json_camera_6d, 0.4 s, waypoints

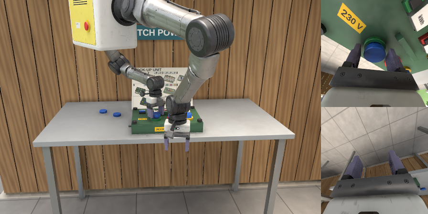R 64 152 1027, 0 95 33, -99 -4 11, 67. L -26 36 1463, 1 94 33, 78 -21 59, 64. Base. Camera 614, 0 -94 -33
{"right": {"position": [0.064, 0.152, 1.027], "rotation": [-0.117, 0.323, -0.939, -0.993, -0.038, 0.111], "gripper": 0.067}, "left": {"position": [-0.026, 0.036, 1.463], "rotation": [-0.626, -0.252, 0.738, 0.780, -0.209, 0.590], "gripper": 0.064}, "base": [0.000, 0.000, 0.000]}

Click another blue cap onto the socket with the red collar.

{"right": {"position": [0.064, 0.153, 1.027], "rotation": [-0.117, 0.323, -0.939, -0.993, -0.038, 0.111], "gripper": 0.067}, "left": {"position": [-0.051, -0.001, 1.475], "rotation": [-0.626, -0.253, 0.738, 0.780, -0.210, 0.590], "gripper": 0.067}, "base": [0.000, 0.000, 0.000]}
